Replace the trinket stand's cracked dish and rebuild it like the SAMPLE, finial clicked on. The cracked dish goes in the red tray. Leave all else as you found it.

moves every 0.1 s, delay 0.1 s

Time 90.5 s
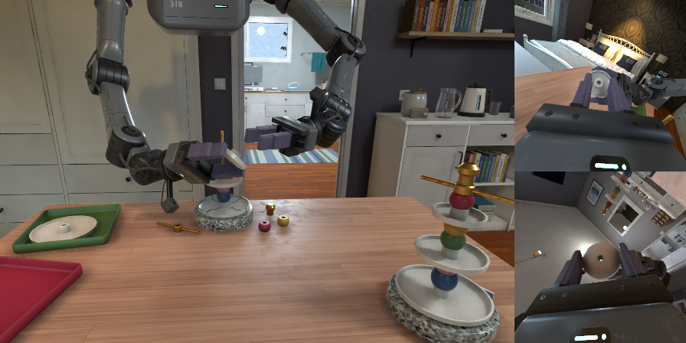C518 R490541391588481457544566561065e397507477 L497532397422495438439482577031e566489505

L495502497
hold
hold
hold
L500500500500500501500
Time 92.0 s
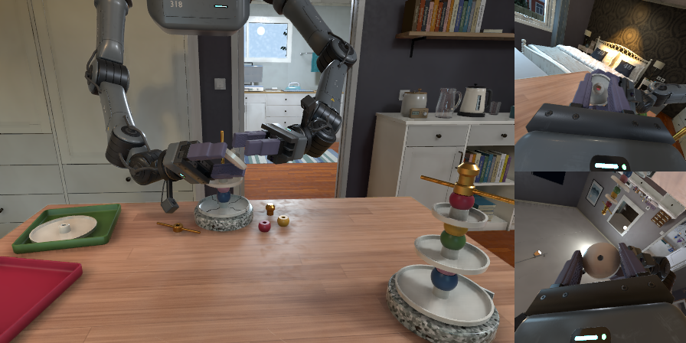C518 R490541391588481457544566561065e397507477 L491534394422493437440481577031e559492501

L496503498
L498502499
hold
hold
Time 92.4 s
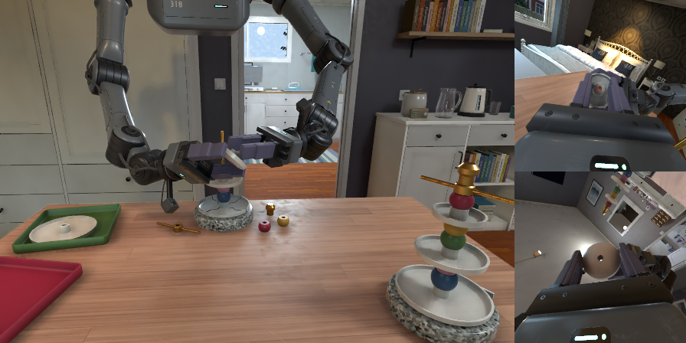C518 R491541391588481457544566561065e397507477 L490535393422493437440481577031e557493500

hold
hold
hold
hold
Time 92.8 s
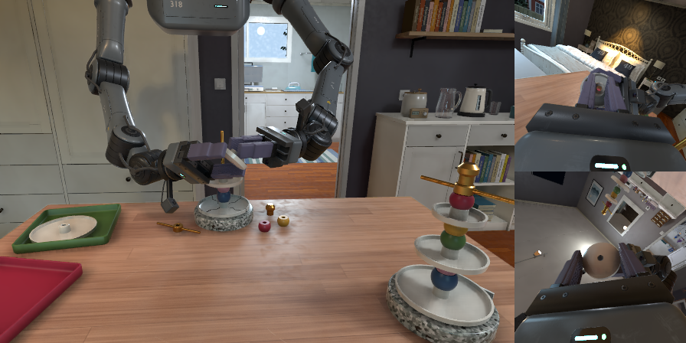C518 R491541391588481457544566561065e397507477 L490535393422493437440481577021e557492500

R501500500500500500523
hold
hold
hold
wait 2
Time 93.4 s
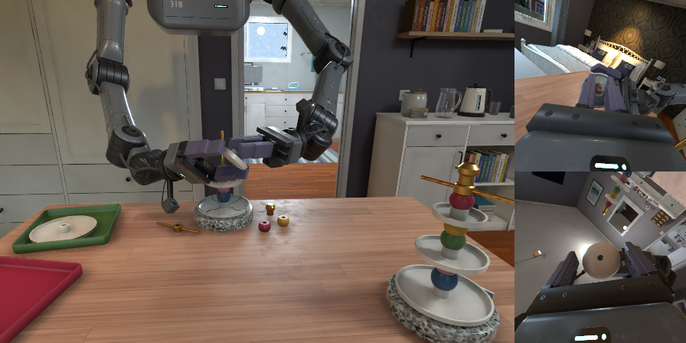C518 R491541391588481457544566561088e397507476 L490535393422493437439481577021e558492500

hold
hold
R494502503 L500499500501500498500
R487504506 L500499500502500495500
R482505510498500502500 L500500500503500494500
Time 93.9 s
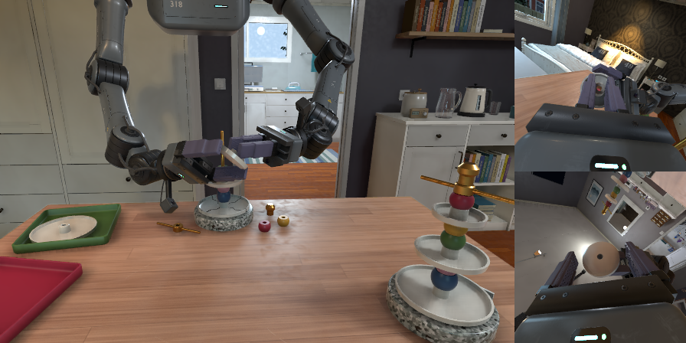C518 R488542392588481457544566561088e395508478 L490535393422497437439482577021e560491500

R481505512494499504460 L501502500504500493500
R481506516490497508460 L500504499504500491500
R481504520485495512460 L499507498505500490500
R481504524480494515500 L498512498505500490500
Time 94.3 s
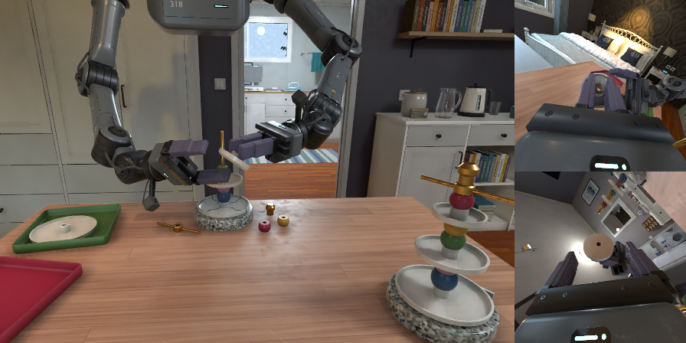C518 R479544399592486464533580551088e383509482 L490537392423511437436485576021e564487499

R483504527478493518500 L498516498505500489500
R486503530475492520471e463493506 L497520497506500489500
R488503531473491521500 L496523495506500488500
R490502532471490523500 L495528495506500488500
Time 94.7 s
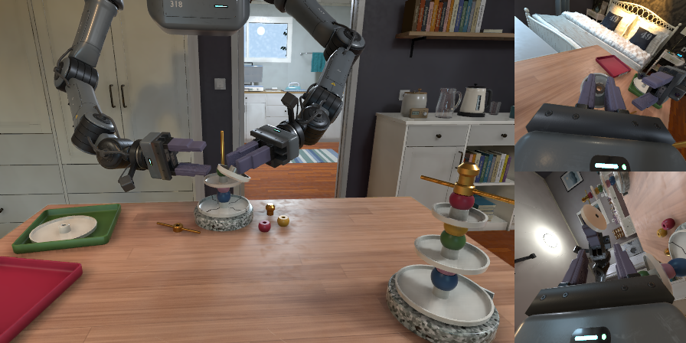C518 R473545412597503477501598518048e366505485 L488546391426529439434490575021e563484495

R492502532470490524500 L495530495506500488500
R496502531469490524500 L495531496506500488500
R499502529469490525500 L496531495506500488500
R501502525469491525500 L496531496506500489500
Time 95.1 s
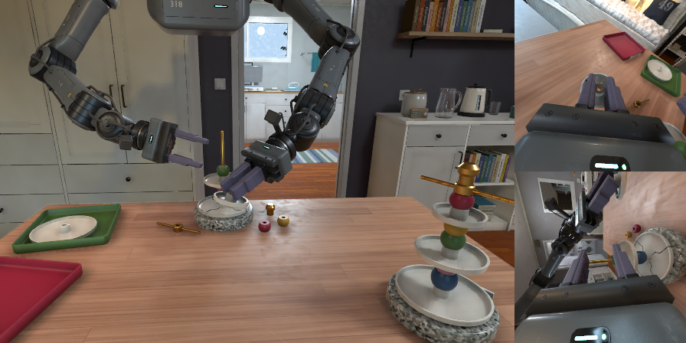C518 R471546426594531484465588468045e352498485 L486560389433548443433495574021e556483488

R502503522469491524500 L496530496505499490500
R504504518471491523500 L497528497504499491500
R505505513472491522500 L497525497504500492500
R506506508474492520500 L498521498504500494500
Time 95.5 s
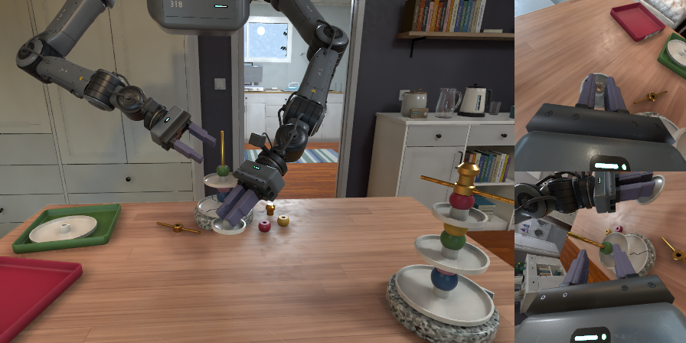C518 R472548434581554476447547429045e348495483 L485572387441560446432499574021e546485482

R506506504477493519500 L499518499503500495500
R507507501480494517500 L500514500
R507506498483495514500 L500509499
R506506498488496509500 L500505500
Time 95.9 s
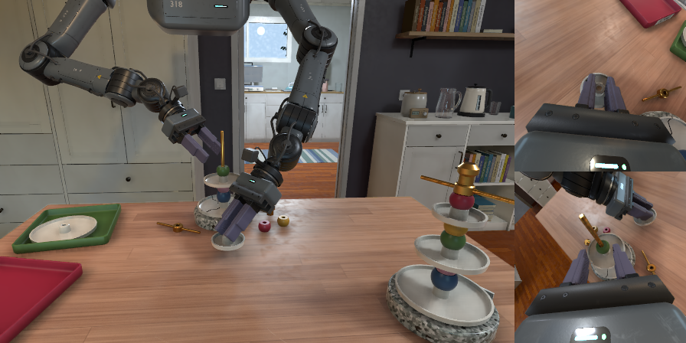C518 R475551435568563464448508415045e353497481 L484579387443564448432500574021e540486480

R505506498493498505500
R503503498497499503500
hold
hold
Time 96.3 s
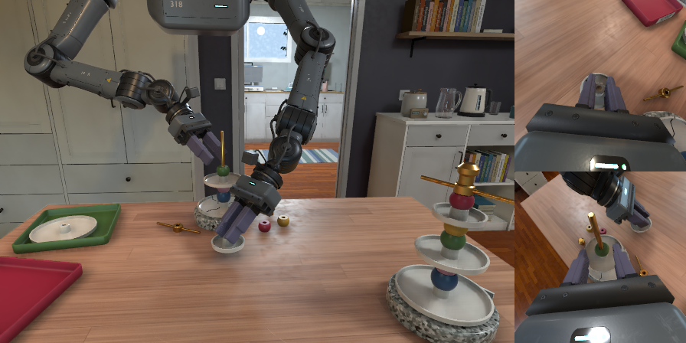C518 R476552434566565461450500414045e355498481 L484579387443564448432500574021e539486480

hold
R503503498 L500505500
R507506495 L499509500
R511508493 L498510501
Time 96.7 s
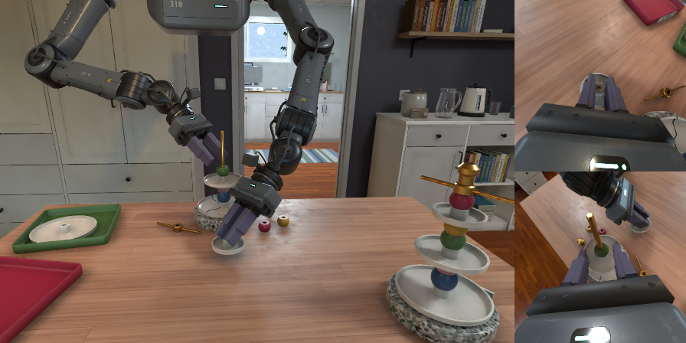C518 R478554433566565461449500414045e357499480 L484581387443564448432500574021e537487480

R513509492500500499500 L500509500
R510509494 L501508500
R505508497500500500467 L500507500500500499510
R502506499 L499504500500500499509
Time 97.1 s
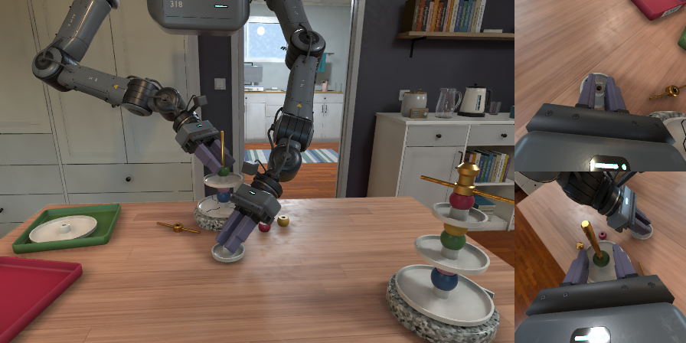C518 R482558431566564461450500414045e362501479 L484585387444564448432500574021e532488480

R501503499
hold
R500500500
hold
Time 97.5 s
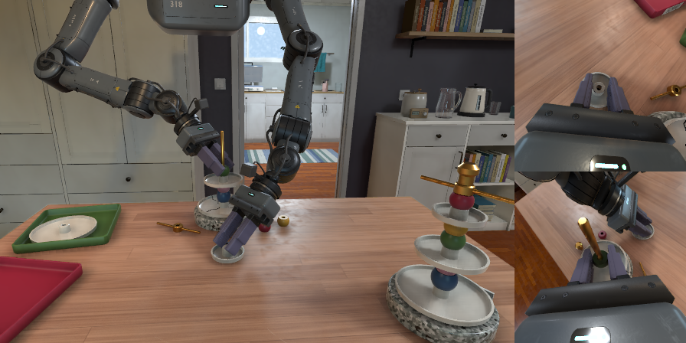C518 R482558431566564461449500414029e362501479 L484585387444565448432501574030e531488480

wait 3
R500494500e499501503 L504494503
R500486500 L508486507
R501474501 L512479512
R500463500 L511475518500500501505
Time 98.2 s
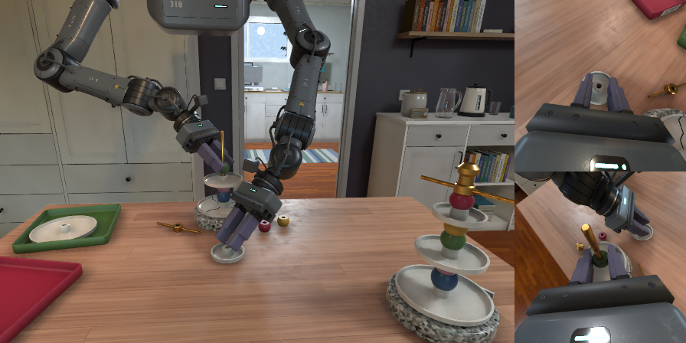C518 R482554431566564461449500414029e361501479 L487581389444565448432501574030e544486483

R500456500 L514474528500501501500
R500454500 L515474536
R500455500 L515472540500502500500
R500460500 L514471542
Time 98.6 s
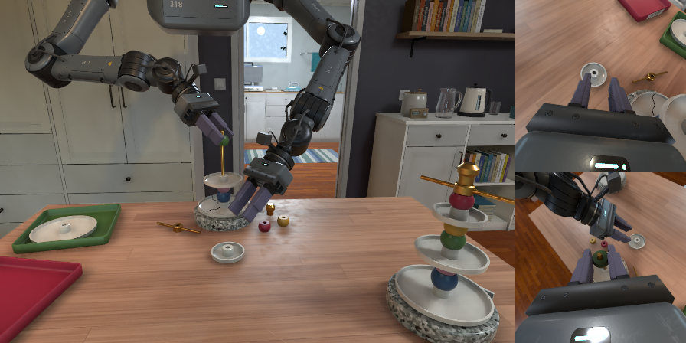C518 R482534431566564461449500414029e359497474 L493569402444565448433501574035e566480494

R498471500 L515471541500502501500
R494485501 L512472542
R487500500 L501476542500502501500
R480514501 L488483541
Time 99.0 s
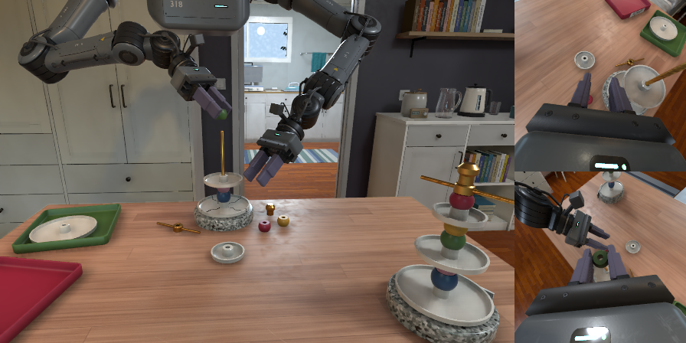C518 R480524431566564461449500414029e357494472 L499557421443564449434501575035e581472508

R472526501 L472494533500502500500
R468535501e472495524 L463504522
R471541500 L468507512
R478545501 L480506507
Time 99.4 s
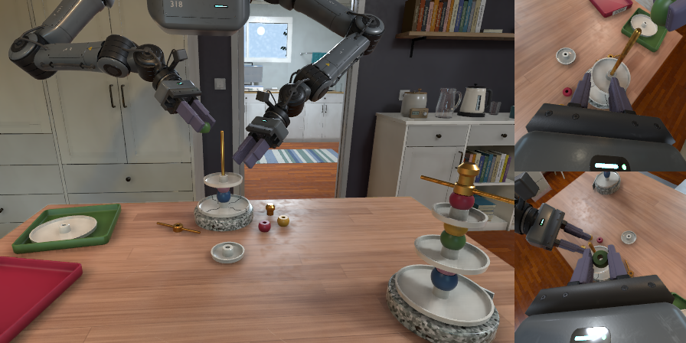C518 R468537431566564462450500414029e346492481 L486555434442564450436501577035e580475510

R482548501 L491503502
R483549500
R485549501
R486548501
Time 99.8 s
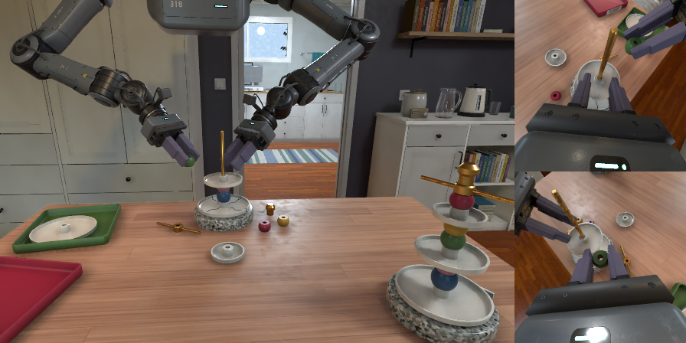C518 R460558431566564462450500414029e345494486 L483556435442564451436501577035e579477509

R485547501
R486543501
R490531500
R494519500
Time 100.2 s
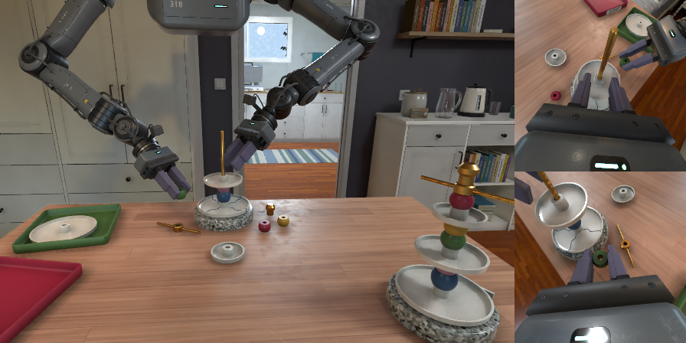C518 R453578432566564461450500414029e348497489 L483556435442564451436501577035e579477509

R497509500
hold
hold
R499503499 L497502497
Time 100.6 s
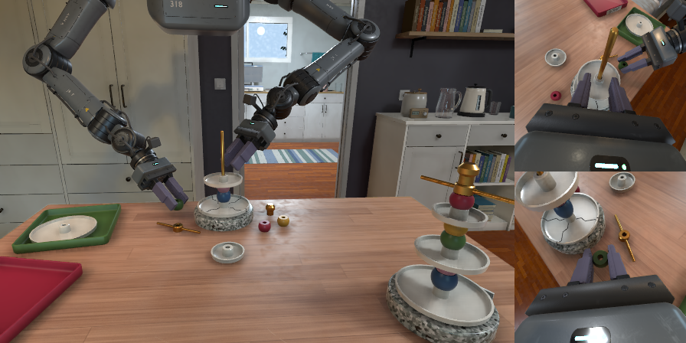C518 R452581432566564461450500414029e348498489 L483556435442564451436501577035e579477509

R499508499 L493505494501501501500
R500509499 L490508491
R500509500 L489510489
R500508500 L491509492
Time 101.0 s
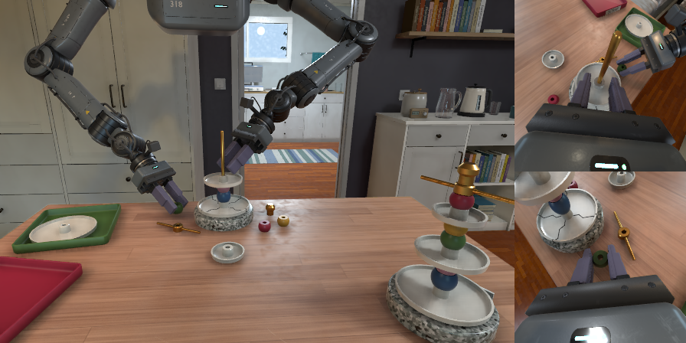C518 R452585431566564461449500414029e350499489 L480559432441564452437499577035e575480505

R500508500500500500516 L495508496500499500478
L499506499
L499503500
R499500500
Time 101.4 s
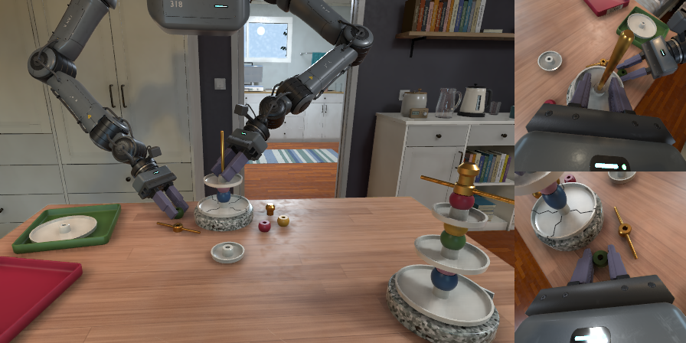C518 R452587431566564461449500414042e351500489 L478562430441564451436499577022e573481504

hold
hold
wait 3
R497494502 L500493500
R493487505 L500483500
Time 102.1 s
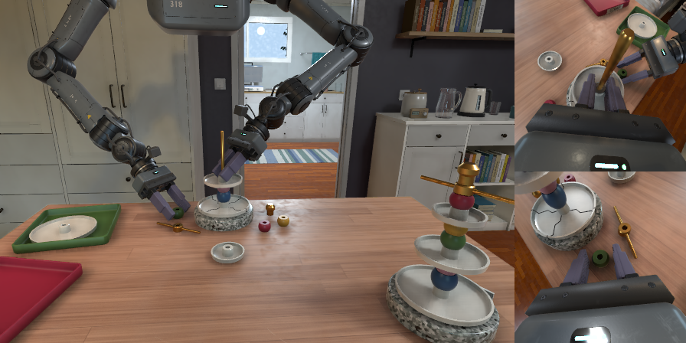C518 R452587431566564461449500414045e350499489 L478562430441564451436499577021e573481504

R493485505 L500468499
R496485504 L500456500
R504485503 L500449499
R510486502 L500448499
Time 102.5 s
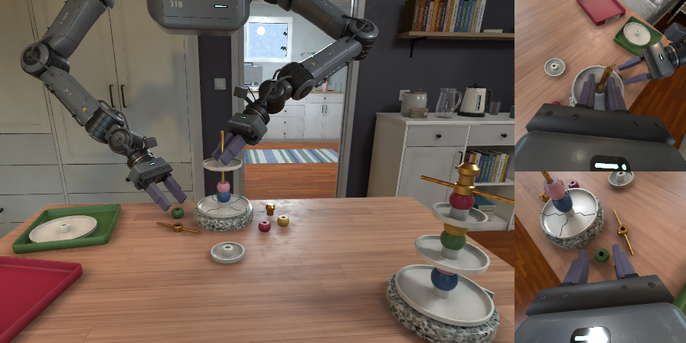C518 R450580434566564461449500414045e345496490 L478546430441564451436500577021e579474504

R520484501 L500449500e512476495
R527482500 L500454500500501500500e510477494
R532480500 L503466501
R535480501 L507478503
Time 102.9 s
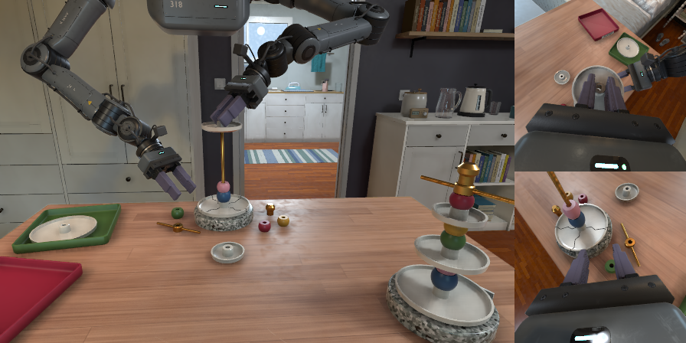C518 R459573434566564461449500414045e349498488 L478525430441564451436500577021e583464503

R534480501 L517490507
R530482501 L525500509
R523486500e515507499 L529511510
R515492500e511506501 L530521509
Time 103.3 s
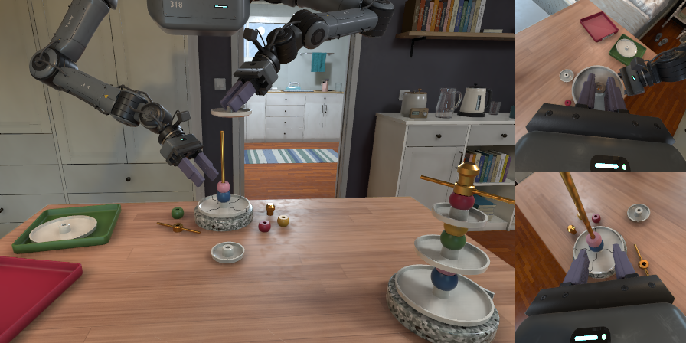C518 R473564434566564461450500414045e357502486 L486522433441564451436500577021e589460511

R506497501e505503500 L530532506
R501499500e501500499 L529541504
L529544504
L530545504
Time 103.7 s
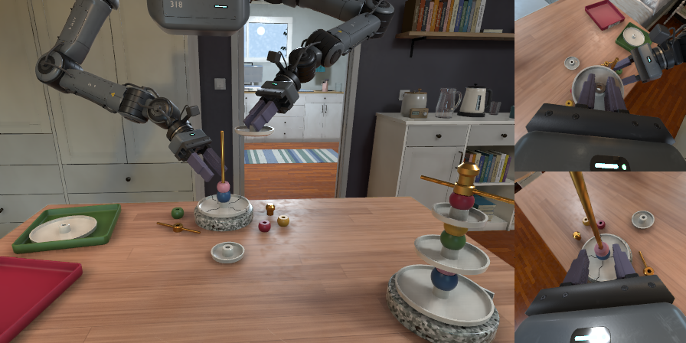C518 R476563434566564461449500414045e358502486 L500537436441564452437499577021e591462519

R500500500 L530546505
L530545504
L530545504
L530545504
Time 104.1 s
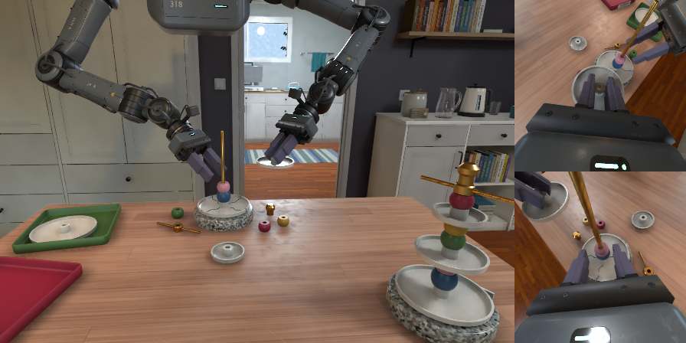C518 R476563434566564461449500414045e358502486 L513558438441564452437499577021e589467521

L529544504
L527541504
L520531503
L513519502
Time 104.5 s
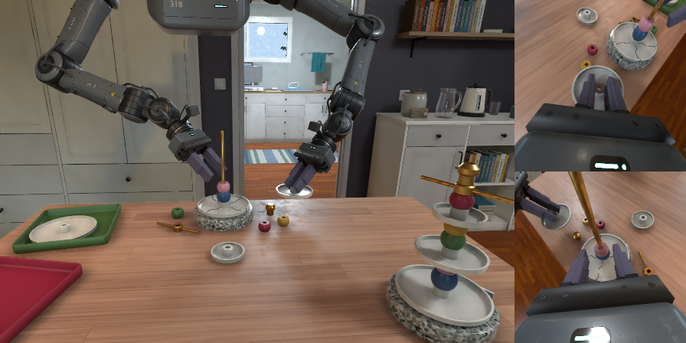C518 R476563434566564461449500414045e358502486 L526577440440564452437499577021e585474520

L506508501
L502502500
hold
hold
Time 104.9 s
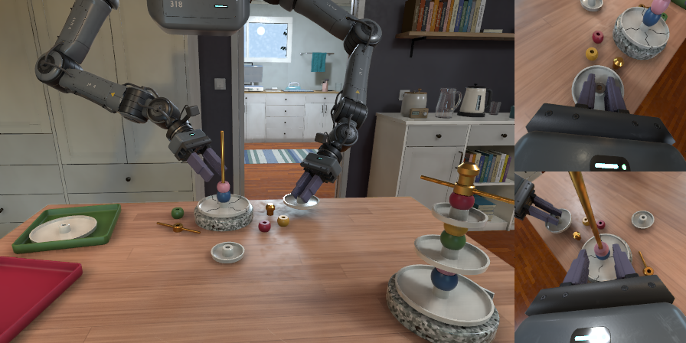C518 R476563434566564461449500414045e358502486 L528580440441564451436500577021e584475520

hold
hold
R504502498 L500504501
R508505495 L501509501
R511508493 L501510501
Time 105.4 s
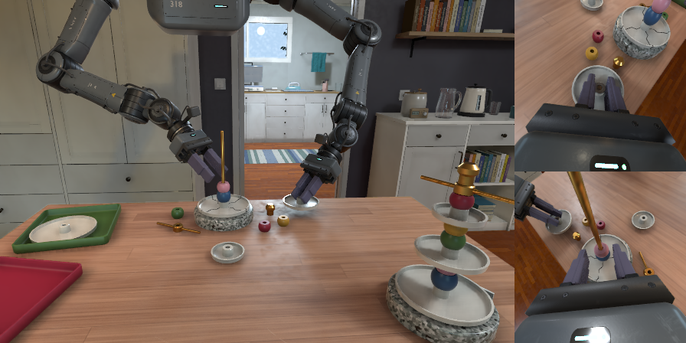C518 R478564433566564461449500414045e360503485 L528582440441564452436500577021e583476520

R513510492 L501509501
R510509493 L501508501
R505507497500500500467 L500507500500500500513
R501506499 L500505500
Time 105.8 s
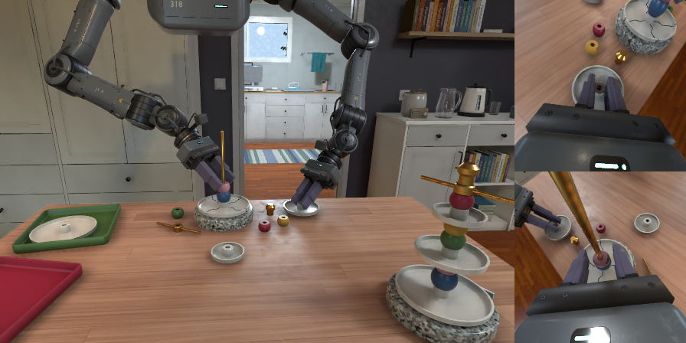C518 R482568431566564461449500414045e365505484 L528586441441564452436500577021e581479519

R501503499
R501501500
hold
hold
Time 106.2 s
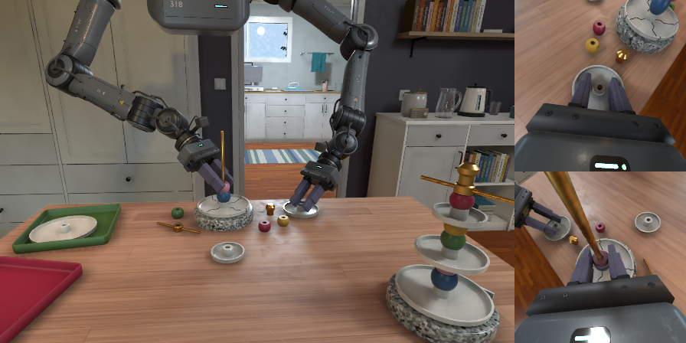C518 R482569431566564461449500414029e366505484 L528586441441564452436500577034e581479519

hold
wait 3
R500494500 L504493503
R500486500 L507485506
R500474500 L507483506
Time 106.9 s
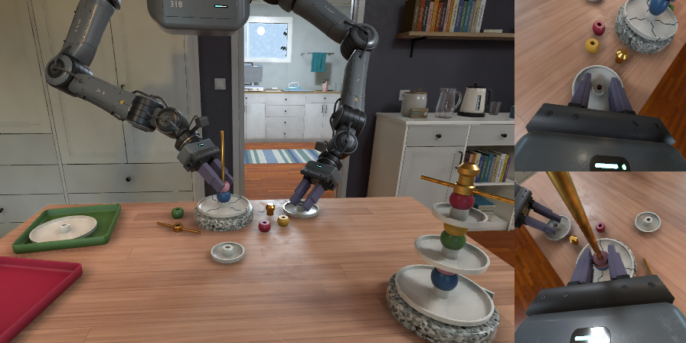C518 R482567431566564461449500414029e365505484 L529584442441564451436500577034e584476521

R500463500 L502484505500500500515
R500456500 L492488502
R501453500 L481493498e500498496
R500452500e495495493 L468494495e497503492
